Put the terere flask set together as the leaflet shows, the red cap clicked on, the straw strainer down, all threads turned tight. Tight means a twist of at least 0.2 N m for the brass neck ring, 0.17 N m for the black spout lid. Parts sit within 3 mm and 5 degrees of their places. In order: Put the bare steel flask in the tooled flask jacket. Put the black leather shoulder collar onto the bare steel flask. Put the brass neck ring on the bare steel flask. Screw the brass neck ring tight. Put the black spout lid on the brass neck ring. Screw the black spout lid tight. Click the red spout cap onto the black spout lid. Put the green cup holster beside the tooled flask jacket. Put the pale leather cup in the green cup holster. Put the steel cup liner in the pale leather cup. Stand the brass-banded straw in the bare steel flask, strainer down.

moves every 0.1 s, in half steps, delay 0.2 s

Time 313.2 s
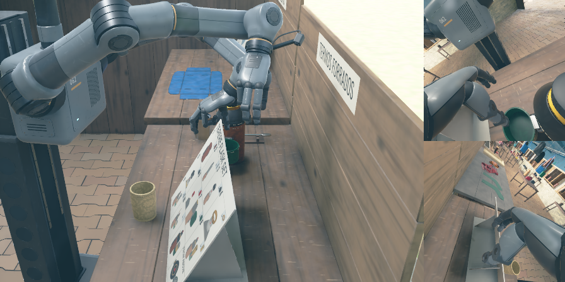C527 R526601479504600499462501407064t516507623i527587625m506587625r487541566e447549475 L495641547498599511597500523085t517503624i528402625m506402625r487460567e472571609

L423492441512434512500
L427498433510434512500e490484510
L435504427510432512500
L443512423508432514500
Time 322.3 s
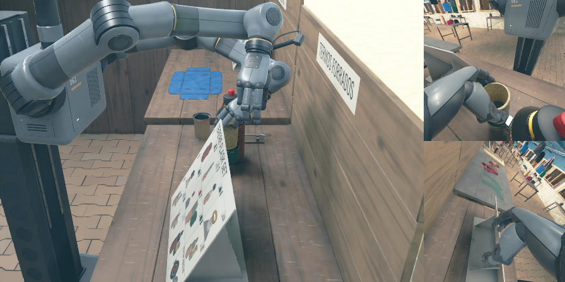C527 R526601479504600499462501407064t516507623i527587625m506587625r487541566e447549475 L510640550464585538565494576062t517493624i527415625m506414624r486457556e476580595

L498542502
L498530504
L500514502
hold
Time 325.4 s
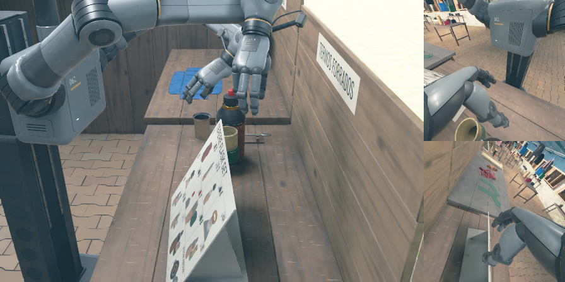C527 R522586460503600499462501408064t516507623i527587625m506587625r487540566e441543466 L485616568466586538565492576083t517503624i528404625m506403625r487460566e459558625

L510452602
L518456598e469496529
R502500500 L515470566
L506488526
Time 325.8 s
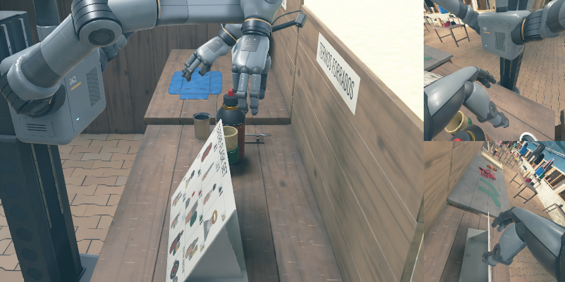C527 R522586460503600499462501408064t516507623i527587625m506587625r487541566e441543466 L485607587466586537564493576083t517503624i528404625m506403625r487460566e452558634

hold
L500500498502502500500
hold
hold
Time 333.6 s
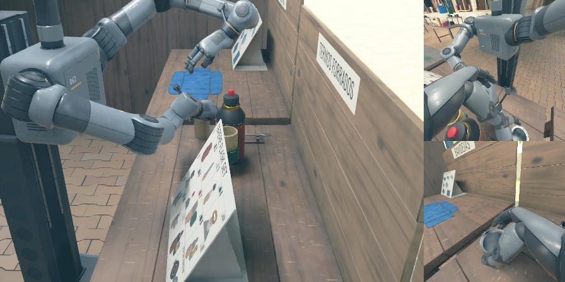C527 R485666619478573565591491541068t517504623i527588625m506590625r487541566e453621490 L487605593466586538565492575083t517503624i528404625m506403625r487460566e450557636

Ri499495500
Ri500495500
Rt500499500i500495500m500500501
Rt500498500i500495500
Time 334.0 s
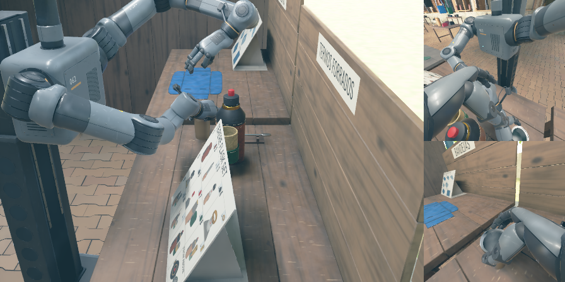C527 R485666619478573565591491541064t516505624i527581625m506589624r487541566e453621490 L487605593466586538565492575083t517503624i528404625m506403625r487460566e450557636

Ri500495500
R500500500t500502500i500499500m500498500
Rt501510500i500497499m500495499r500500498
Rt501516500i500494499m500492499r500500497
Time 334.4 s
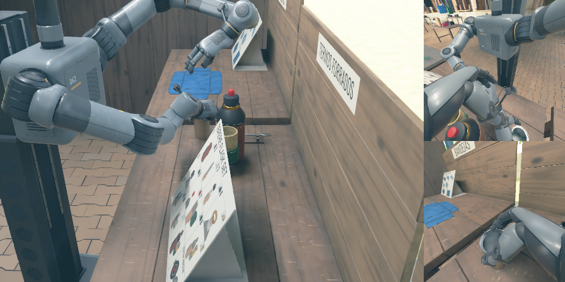C527 R485666619478573565591491541063t516503624i526576625m506589625r487541566e453621490 L487605593466586538565492575083t517503624i528404625m506403625r487460566e450557636

Ri499493499
Rt501515499i499490499m500492499r500500497
Rr500500497
Rt500515499
Rr500500497
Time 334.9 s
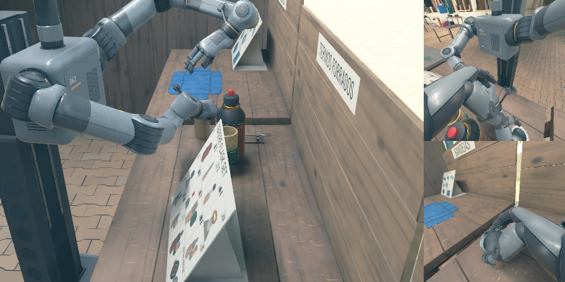C527 R485666619478573565591491541059t517506624i526576625m506587624r487541562e453621490 L487605593466586538565492575083t517503624i528404625m506403625r487460566e450557636

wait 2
Rr500501498
R498500498
Re504492498
Rr500501499
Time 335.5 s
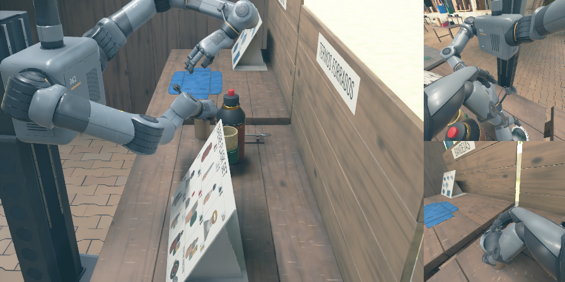C527 R485666619478573565591491541059t516506624i526576625m506587624r487541559e453621490 L487605593466586538565492575083t517503624i528404625m506403625r487460566e450557636

hold
hold
R498472496
R492444490500504500500
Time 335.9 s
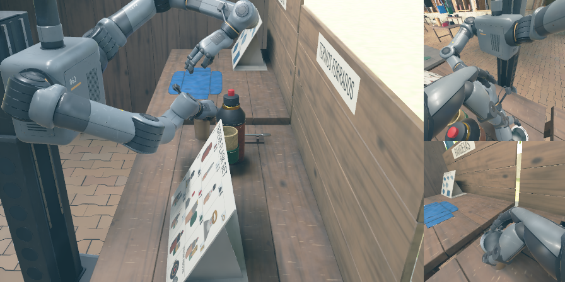C527 R485666619478573565591491541059t516506624i526576625m506587624r487542557e454620490 L487605593466586538565492575083t517503624i528404625m506403625r487460566e450557636

R473428469500514500500
R455424445500522500500t502515499e503494440
R443422429502528500500e501494436
R439422425502532502500e497496442
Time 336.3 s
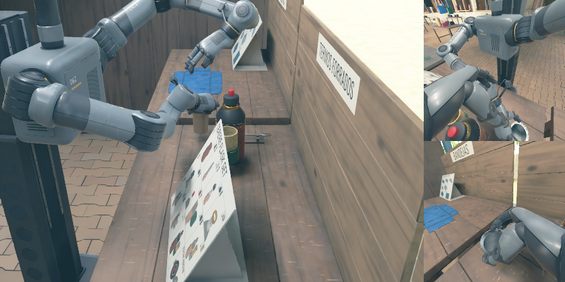C527 R481655614483573566594491534059t516506624i526576625m506587624r486542557e455617481 L487605593466586538565493576083t517503624i528404625m506403625r487460566e450557636

R437424425502532502500e497494454
R439426425502532502500e497494464
R452434419502534502500e497494466
R466446413502534502500e493500470
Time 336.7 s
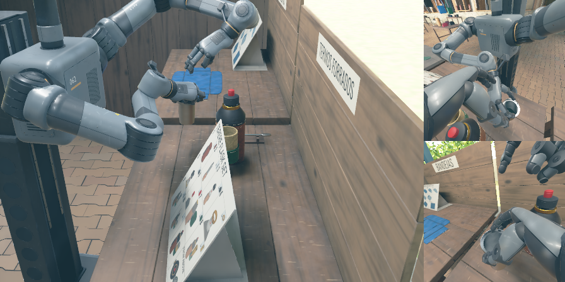C527 R471640600497571570599491514059t516506623i526576625m506587624r486542557e455616472 L487605593466586538565492576083t517503624i528404625m506403625r487460566e450557636

R488464404502536500500e489504458
R510480398502538500500e483506448
R534490399502534500500e475506438
R552496407502530500500e473500431
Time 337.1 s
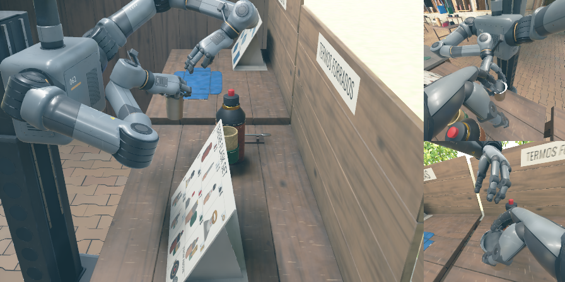C527 R465627578517569570598492484059t516506623i526576625m506587624r486542557e452617461 L487605593466586538565493576083t517503624i528404625m506403625r487460566e450557636

R572498421502522500500e471494433
R589496438500514500500e473488441
R605496452500508500500e479482454
R613492462e487476468
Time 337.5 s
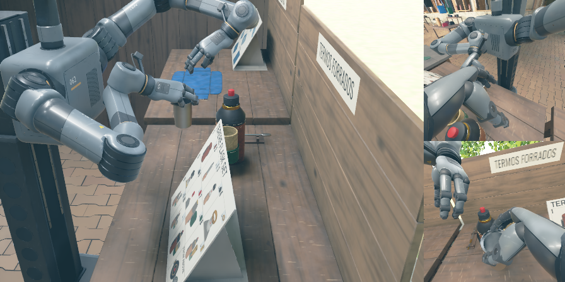C527 R475626561529568567594492467059t516506623i526576625m506587624r486542557e447616450 L487605593466586538565492575083t517503624i528404625m506403625r487460566e450557636

R617490466e492478478
R611490470e496482486
R568494481e500490496
R524498492e500496498
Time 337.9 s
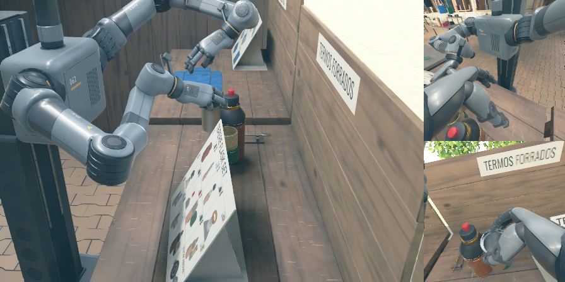C527 R499625552531569566593493463059t516506623i526576625m506587624r486542557e444612442 L487605593466586538565492575083t517503624i528404625m506403625r487460566e450557636

hold
hold
hold
hold
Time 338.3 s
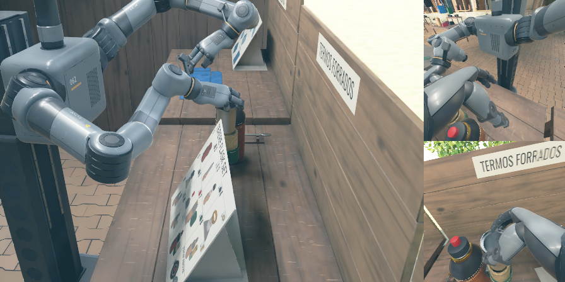C527 R508625549531569566593493463059t516506623i526576625m506587624r486542557e444611441 L487605593466586538565492575083t517503624i528404625m506403625r487460566e450557636

hold
hold
R498498502
hold
hold
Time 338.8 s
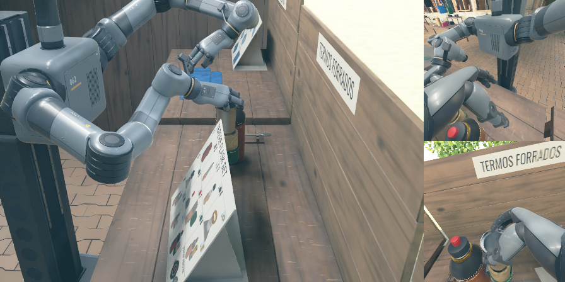C527 R508625550532568566593493463059t516506623i526576625m506587624r486542557e444611441 L487605593466586538565492575083t517503624i528404625m506403625r487460566e450557636

R500500500
R502504500
R504512498
R504522498
R502532500
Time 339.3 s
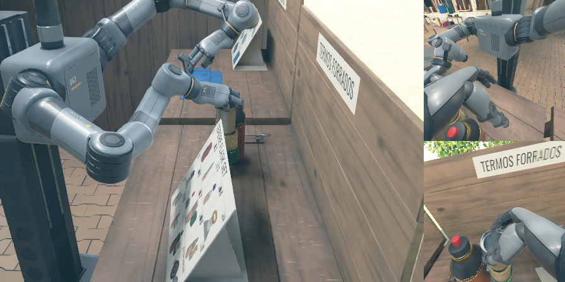C527 R508625550532568566593492463059t516506623i526576625m506587624r486542557e444611442 L487605593466586538565492575083t517503624i528404625m506403625r487460566e450557636

R500542502500500498500
R498552504500500496500e492526504
R500558506e492528506
R500562504e490532506
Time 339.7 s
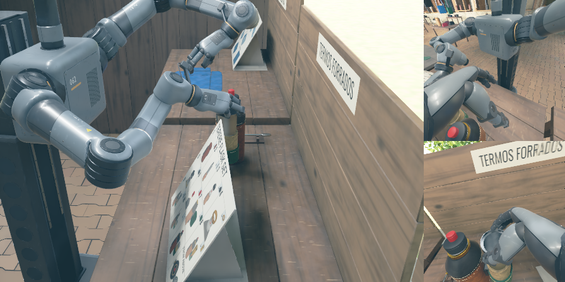C527 R509633550532568566593492463059t516506623i526576625m506587624r486542557e442616442 L487605593466586538565492575083t517503624i528404625m506403625r487460566e450557636

R500556502e490528506
R500542500e492520504
R500524502e496512504
R498510502e498506502
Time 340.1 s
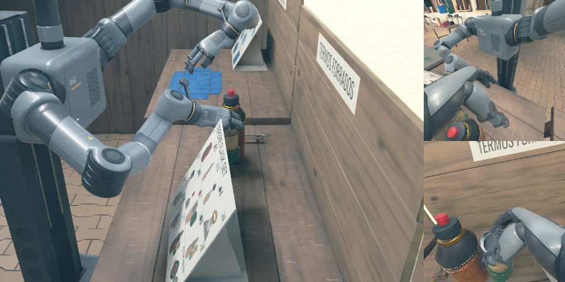C527 R509644551533568566593491463059t516506623i526576625m506587624r486542557e441621443 L487605593466586538565492575083t517503624i528404625m506403625r487460566e450557636

Re500502500
hold
hold
Rt501507500i500495499m500496500
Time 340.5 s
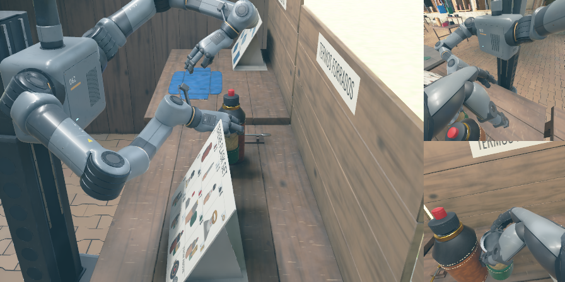C527 R508647551533567566593490463059t517506623i526576625m506587624r486542557e440623443 L486605593466586538565492575083t517503624i528404625m506403625r487460566e450557636

Rt499500500i500501500m500499500
Rt500499500m500501500
Rt500499500i500502500m500502500
R500504500t500498500i500503500m500502500
Rt500497500i500504500m500502500
Rt500493500i501514500m500508500r500499504
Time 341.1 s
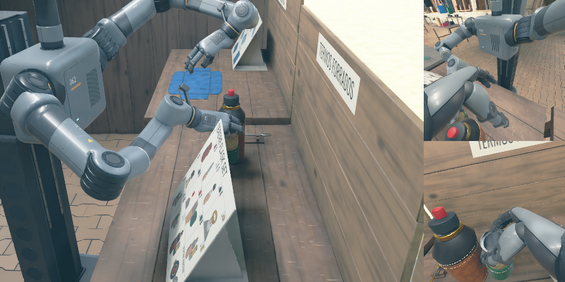C527 R508647551533568566593490463063t517505623i526577625m506590624r486542557e440623443 L486605593466586538565492575083t517503624i528404625m506403625r487460566e450557636

Rt500491500i502523499m500512500r500499505
Rt500495500i502523498r500499505
Ri501510499m500502500r500499505
R496488490i500498500m500496500r500499505 L506510506494490492500t500496500i499506500m500506500
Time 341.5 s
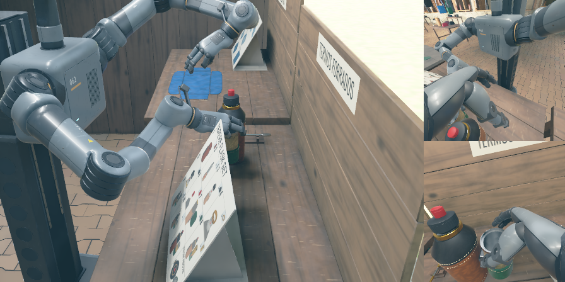C527 R509648551533568566593491463088t517496623i528599624m506601624r487541561e440623443 L487605593466586538565492575083t517503624i528404625m506403625r487460566e450557636

R487466474i499494501m500495500 L518526516482474480500t500490500i499511500m500511500
R479452472 L527540527473462471500t500490500i499512500m500512500
R476446484e496470480 L529544531471458467500t500491500i499511500m500512500
R480444514e516472504 L531550531473460467500t500491500i499512500m500512500
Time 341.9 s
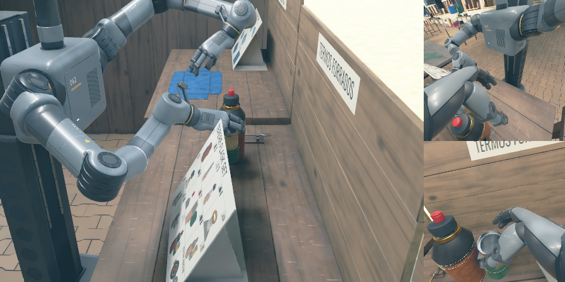C527 R506642547533568566593491463084t517497623i528597624m506597624r487540566e438620439 L491610595472593523551494586065t517495624i527414625m506413625r487460566e444560643

R481442550e539478539 L537556531477464468500t500491500i499512500m500512500
R475436566e547482555 L545566533481468470500t500491500i499512500m500512500
R467424555e543470553 L549574537483470472500t500491500i499506500m500505500
R460418525e527466529 L553582539487472474500t500490500i500504500m500504500
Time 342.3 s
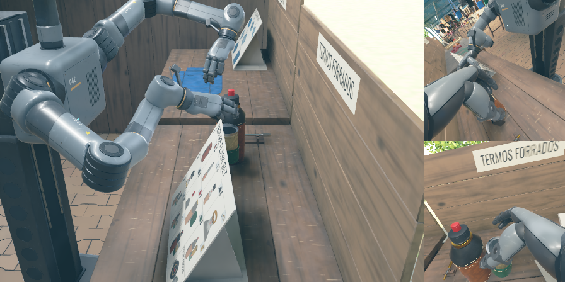C527 R502631553533568566593491463084t517497623i528597625m506597624r487540566e442616441 L498620600489599502528501596043t517486624i526426625m506426625r487460566e435565651

R452418489e508466496 L555584537488476474500t501494499i500505499m500505499
R449424455e489468468 L557586535490478476500t500498500i500501500m500502500
R451432429e469472445 L557588535492478478500t500498500
R463454437e465480443 L545568529494484484500
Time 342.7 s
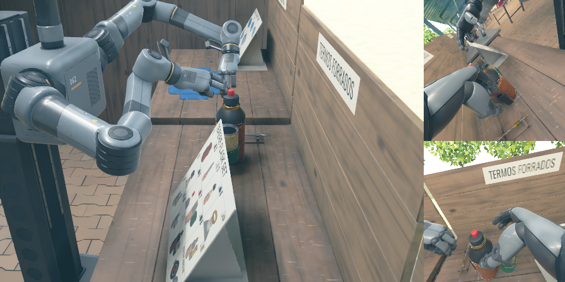C527 R493613556533568566592491463084t517497623i528597625m506597624r487540566e448610447 L511638608508599492509507599026t517476624i525434624m506433624r487460566e431569654

R483480468e481490472 L522534514e506516502
L506510504500498496500e498510504
R500500500498500500500
R500500502
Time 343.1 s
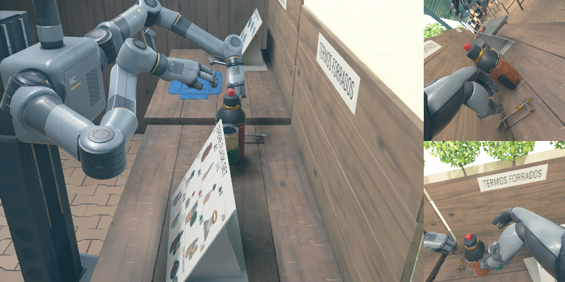C527 R487605546533568566592491463084t517497623i528597625m506597624r487540566e442605438 L519649613517598490500510599026t517474624i525432625m506432625r487460566e435573654

L498498500
R500504498 L500502498
R500516498e498518498 L500516498e502516498
R500532500e500536500 L500534500e500534500
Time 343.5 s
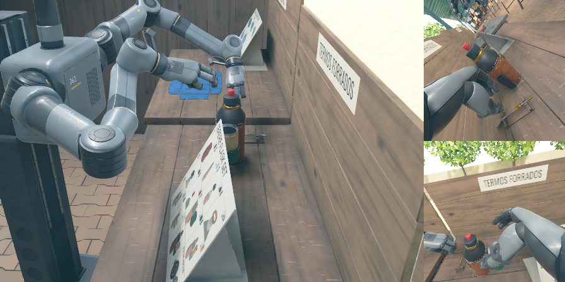C527 R487605546533568565592491463084t517497623i528597625m506597624r487540566e443605438 L518649613518598490500510599026t517474624i525432625m506432625r487460566e434573654

R502546500e498546500 L500546500e500544500
R502550500e496546498 L500550500e504542498
R500544500e498542498 L500544498e502540498
R498540500e500540500 L500540500e500540500
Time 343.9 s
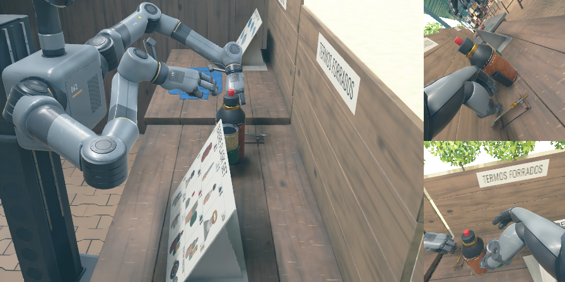C527 R487615546533568565593491463084t517497623i528597625m506597624r487540566e442614438 L519659613518598490500510599026t517474624i525432625m506432625r487460566e434581654

R498536500e500538500 L500536500e500538500
R500536500e500538500 L500536500e500538500
R500528500e502532500 L500528500e496536500
R500514500e502520500 L500514500e496524500
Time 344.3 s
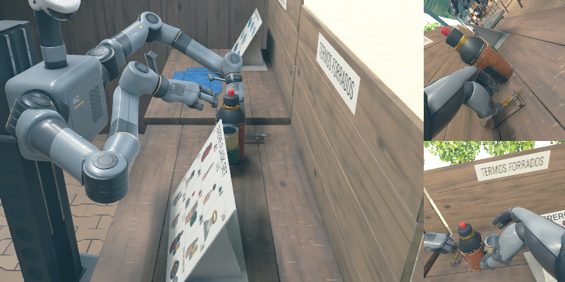C527 R487622546533568565592491463084t517497623i528597625m506597624r487540566e442621438 L519666613518598490500510599026t517474624i525432625m506432625r487460566e435588654

hold
hold
L498502500
hold
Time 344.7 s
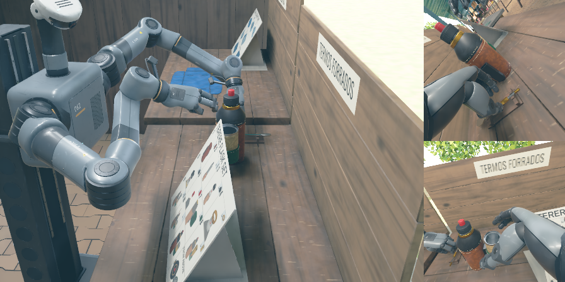C527 R487625546533568565593491463084t517497623i528597625m506597624r487540566e443625438 L519668613518598490500510599026t517474624i525432625m506432625r487460566e434593654

L500504500
L502514496
L504528492498500498500
L504536492
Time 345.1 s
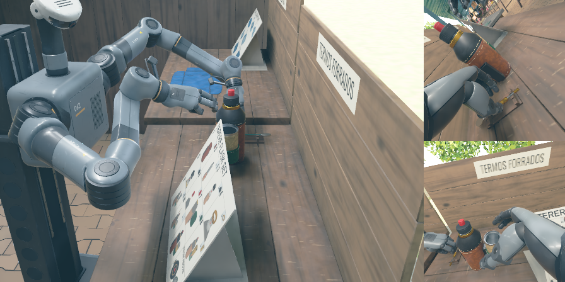C527 R487625546533568565592491463084t517497623i528597625m506597624r487540566e443625438 L519669613518598490500510599026t517474624i525432625m506432625r487460566e434593654

L504536494
L506532494
L506530496
L504518496
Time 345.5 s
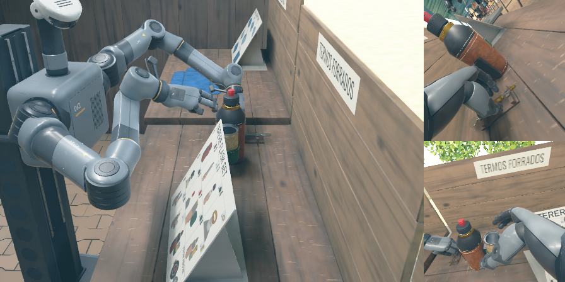C527 R487625546533568565592491463084t517497623i528597625m506597624r487540566e443625438 L520677612518598489500511599026t517474624i525432625m506432625r487460566e437595653

L500506500
hold
Lt500497500i500503500m500502500
Lt500494500i499506500m500505500
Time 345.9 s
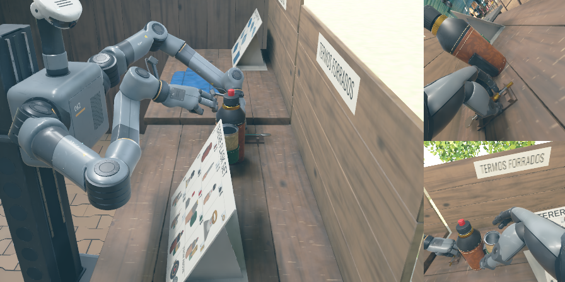C527 R487625546533568565592491463084t517497623i528597625m506597624r487540566e443625438 L520680611519598489500511599026t517474624i525432625m506432625r487460566e439596653

Lt500494500m500505500
Lt500494500i499506500m500505500
Lt500494500i499506500m500505500
Lt500495500i499506500m500505500
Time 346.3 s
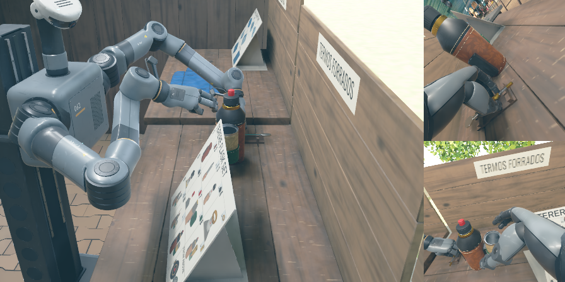C527 R487625546533568565592491463084t517497623i528597625m506597624r487540566e443625438 L520680611519598489500511599015t517469624i525438625m506437625r487460566e439596653

Lt500494500i499507500m500505500
Lt500496499i500503499m500501499
Lt501492497i500504498m500502498r500500499
Lt501490496m500503498r500500497
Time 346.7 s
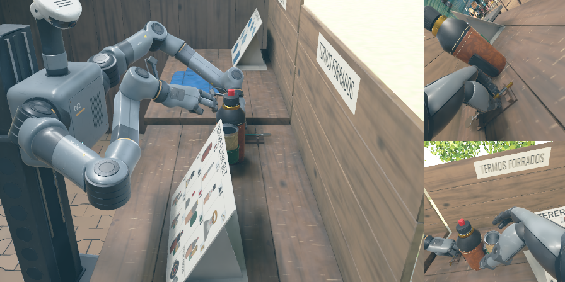C527 R487625546533568565592491463084t517497623i528597625m506597624r487540566e443625438 L520680611519598489500511599007t517466625i524443626m506441625r487460566e439596653

Li500504498
Lt501491497i500506498m500505498r500500497
Lr500500497
hold
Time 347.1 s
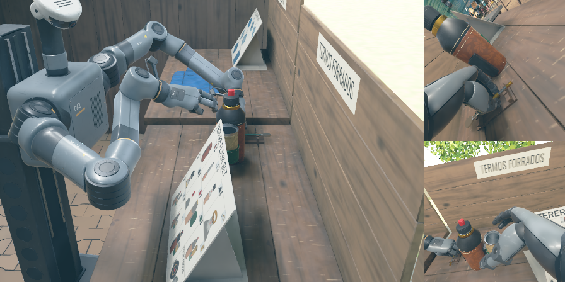C527 R487625546533568565592491463084t517497623i528597625m506597624r487540566e443625438 L520680611519598489500511599006t517464623i524442625m506441624r487460564e439596653

Lm500504499r500500497
Lt501493498i500504499m500503499
Lt500497500i500502500m500501500r500499500
Lt500501500i500499500m500499500r500500502
Lt500501500
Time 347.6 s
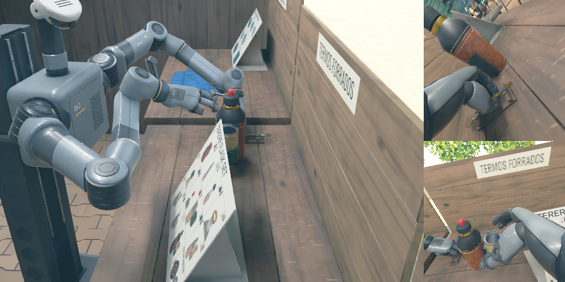C527 R487625546533568565592491463084t517497623i528597625m506597624r487540566e443625438 L520680611519598489500511599006t517465624i524443625m506441624r487460560e439596653

Lt500501499i500498499m500498499
Lt500502500i500498500m500497500
Lt500505500i501494500m500495500
Lt500508500i501491500m500493500r500500503
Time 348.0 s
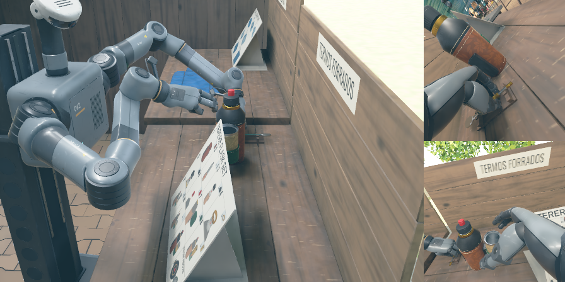C527 R487625546533568565592491463084t517497623i528597625m506597624r487540566e443625438 L520680611519598489500511599010t517467624i525441625m506439624r487460562e439596653

Lt500506500m500495500r500500504
hold
Li500499500r500500502
hold
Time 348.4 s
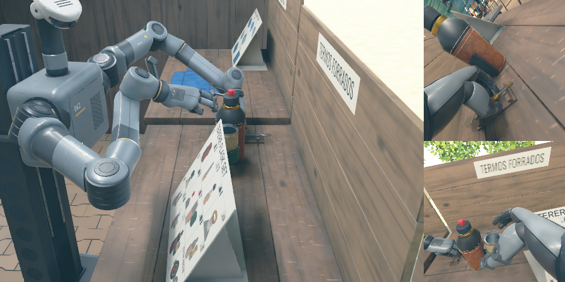C527 R487625546533568565592491463084t517497623i528597625m506597624r487540566e443625438 L520680611519598489500511599024t517473624i525433625m506433624r487460564e439596653

Lr500500501
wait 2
L500498500
L500496500t500497500i500503500m500502500
L500496500t500494500i500505500m500504500
Li500505500m500504500
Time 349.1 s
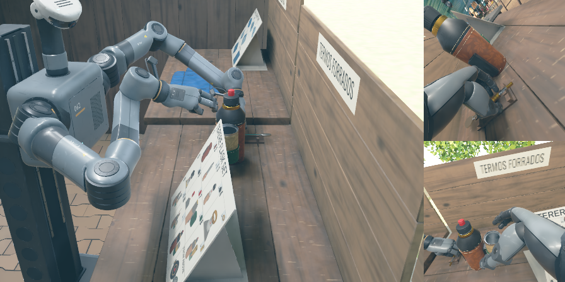C527 R487625546533568565592491463084t517497623i528597625m506597624r487540566e443625438 L520680611519598489500511599026t516474624i525432625m506432624r487460566e439596653

Lt500495500i499505500m500504500
Lt500495500i499505500m500504500
Lt500495500i499505500m500504500
Lt500495500i499506500m500505500
